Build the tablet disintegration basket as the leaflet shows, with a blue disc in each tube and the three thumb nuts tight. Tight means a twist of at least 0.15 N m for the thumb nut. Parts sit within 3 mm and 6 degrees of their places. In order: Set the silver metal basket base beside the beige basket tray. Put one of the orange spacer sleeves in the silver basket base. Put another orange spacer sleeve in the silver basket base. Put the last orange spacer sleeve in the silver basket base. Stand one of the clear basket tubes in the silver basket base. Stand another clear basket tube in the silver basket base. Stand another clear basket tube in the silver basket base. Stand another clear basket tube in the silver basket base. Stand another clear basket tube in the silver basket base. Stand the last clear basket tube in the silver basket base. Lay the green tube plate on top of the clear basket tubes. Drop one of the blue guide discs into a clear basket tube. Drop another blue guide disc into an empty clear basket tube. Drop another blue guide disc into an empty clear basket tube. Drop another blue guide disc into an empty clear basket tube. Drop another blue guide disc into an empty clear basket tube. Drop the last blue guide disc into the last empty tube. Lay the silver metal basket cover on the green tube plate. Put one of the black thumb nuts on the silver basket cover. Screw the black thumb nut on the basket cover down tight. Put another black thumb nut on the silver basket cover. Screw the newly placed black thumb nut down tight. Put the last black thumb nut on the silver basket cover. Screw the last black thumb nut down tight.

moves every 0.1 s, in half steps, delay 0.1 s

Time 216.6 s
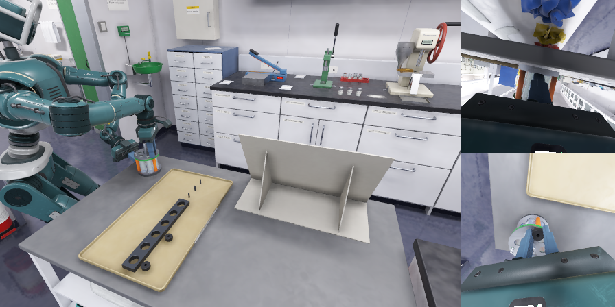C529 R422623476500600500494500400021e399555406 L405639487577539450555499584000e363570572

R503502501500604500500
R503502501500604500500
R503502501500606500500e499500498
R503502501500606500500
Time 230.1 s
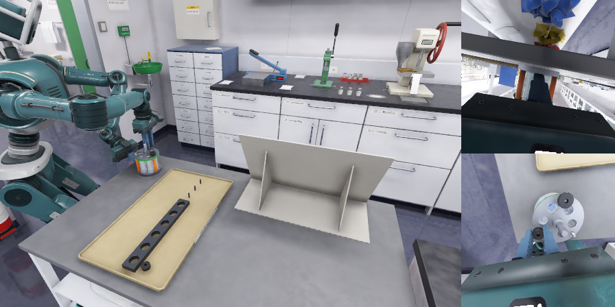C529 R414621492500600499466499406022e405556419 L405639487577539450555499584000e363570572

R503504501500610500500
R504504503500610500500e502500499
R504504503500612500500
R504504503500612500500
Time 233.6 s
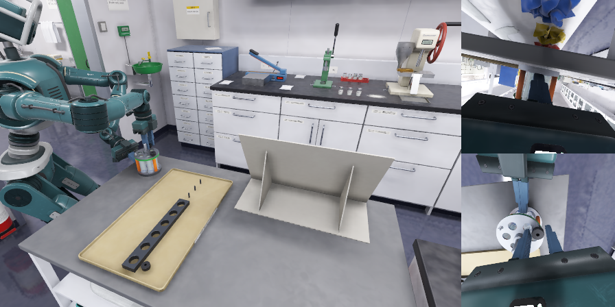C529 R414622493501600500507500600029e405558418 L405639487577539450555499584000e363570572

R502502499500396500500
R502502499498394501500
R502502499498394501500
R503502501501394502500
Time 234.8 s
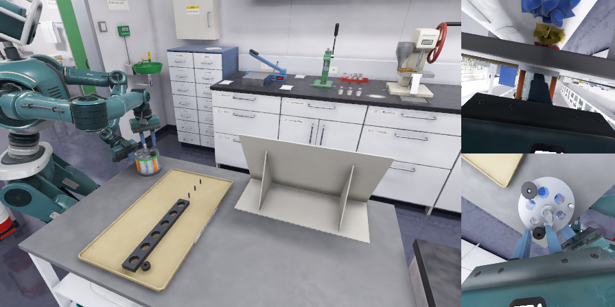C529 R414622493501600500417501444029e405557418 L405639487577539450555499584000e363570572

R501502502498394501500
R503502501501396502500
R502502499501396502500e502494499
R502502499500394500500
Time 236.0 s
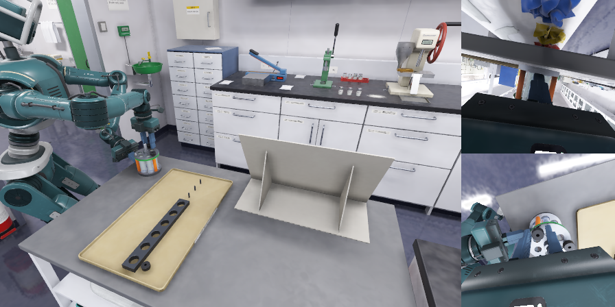C529 R414622493500600499591500459029e405556419 L405639487577539450555499584000e363570572

hold
hold
R503502501500516500485
R503502501500534500500
R503502501500564500500
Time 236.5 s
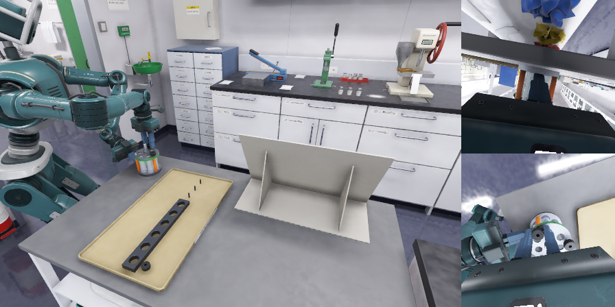C529 R414622493500600499586499449022e405556419 L405639487577539450555499584000e363570572

R503502501502590499500
R503502501502604499500e501498497
R503502501500606500500
R503502501500606500490
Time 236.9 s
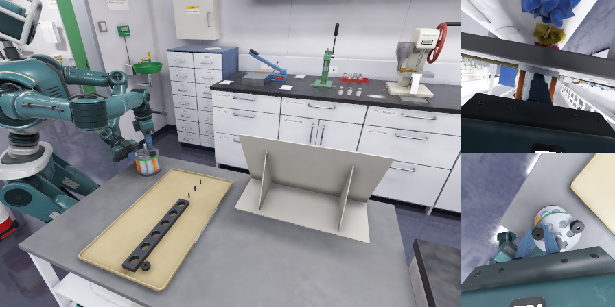C529 R414622493500600499531499405022e405556419 L405639487577539450555499584000e363570572

R503502501500604500500
R503502501500604500500e501500502
R503502501500606500500
R503502501500606500500
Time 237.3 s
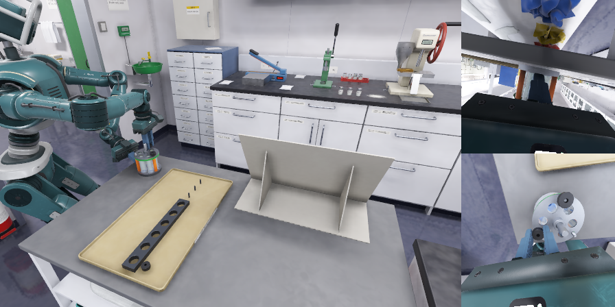C529 R414622492500600499456499410021e405557419 L405639487577539450555499584000e363570572

R503502501502606499500
R503502501502606499500e500498500
R504502503500606500500
R504502503500604500500
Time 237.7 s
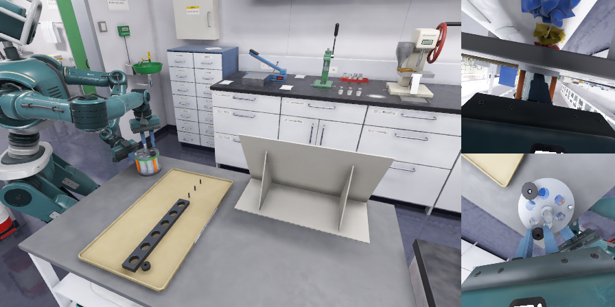C529 R414622492500600499405500468021e405557419 L405639487577539450555499584000e363570572

R504502503502604499500
R504502503502606499500
R504502503500606500500e501500502
R504502503500606500500
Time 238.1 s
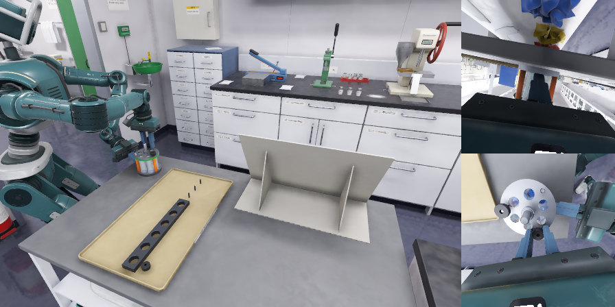C529 R414622492500600500406500534021e405558418 L405639487577539450555499584000e363570572

R504502503502606499500
R505502502502604499500
R505502502500604500500e501498502
R505502502500606500500
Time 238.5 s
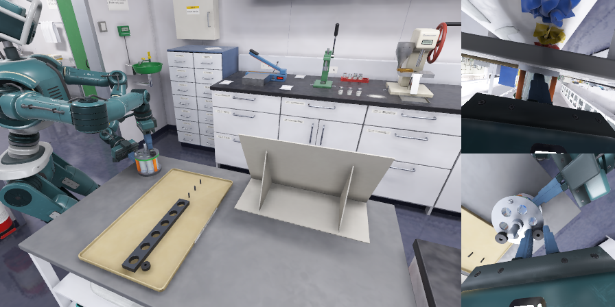C529 R414622492500600500456500590021e405558418 L405639487577539450555499584000e363570572

R505502502499606498500
R505502502499606498500
R505502502500606500500
R504502500500606500500
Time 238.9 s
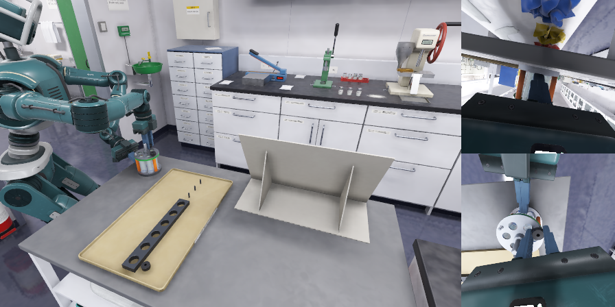C529 R414622493500600500542500591021e405559418 L405639487577539450555499584000e363570572

R504502500500606500500e500498500
R504502500500606500500
R504502500499598498500
R504502500499562498500
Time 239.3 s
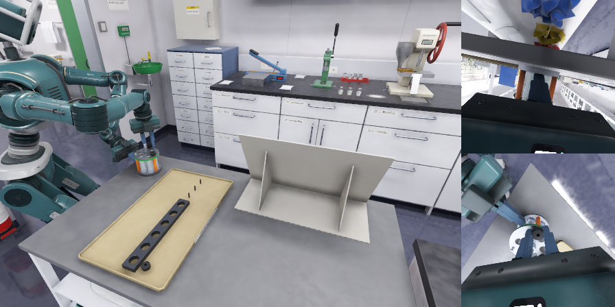C529 R414622493500600500589500545021e405559418 L405639487577539450555499584000e363570572

hold
R504500500500504500500
hold
R504500500500496500514
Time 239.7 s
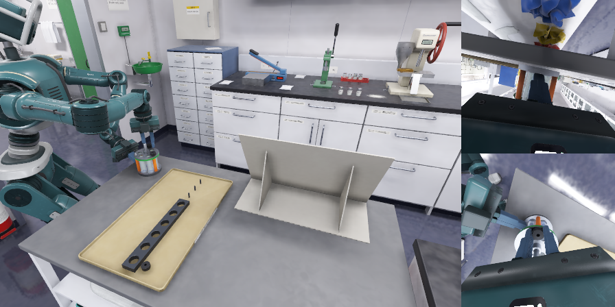C529 R414622493500600499596500527021e405559418 L405639487577539450555499584000e363570572

R504500500500484500508
R502502499500466500500
R502502499500436500500
R502502499501410502500
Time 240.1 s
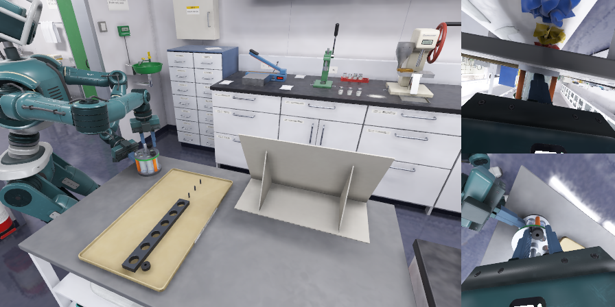C529 R414622493501600500590500544029e405559418 L405639487577539450555499584000e363570572

R502502499501396502500e500494500
R502502499500394500500
R503502501500394500500
R501502502500396500500
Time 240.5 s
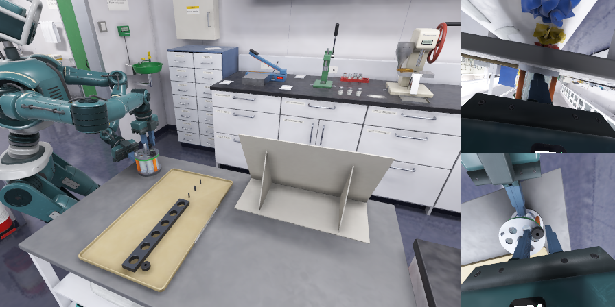C529 R414622493500600500535500594029e405559418 L405639487577539450555499584000e363570572

R500502500500396500500
R502502499500394500500e501490502
R502502499500394500500
R503500501500394500500
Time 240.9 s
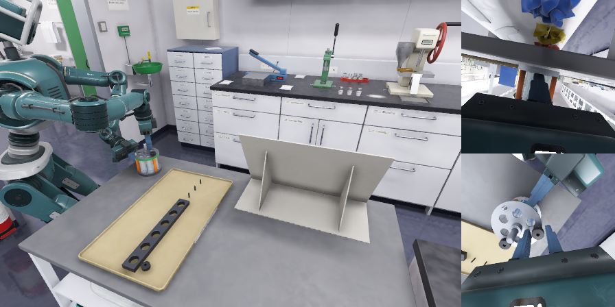C529 R414622493501600500459500591029e405558418 L405639487577539450555499584000e363570572

R502502499500394500500
R502502499500396500500
R502502499500396500500
R502502499498394501500
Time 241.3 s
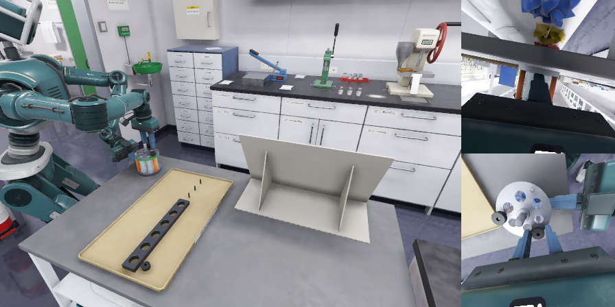C529 R414622493501600500407501537029e405558418 L405639487577539450555499584000e363570572

R503502501498394501500e502494504
R503502501501396502500
R502500499501396502500
R502500499500394500500
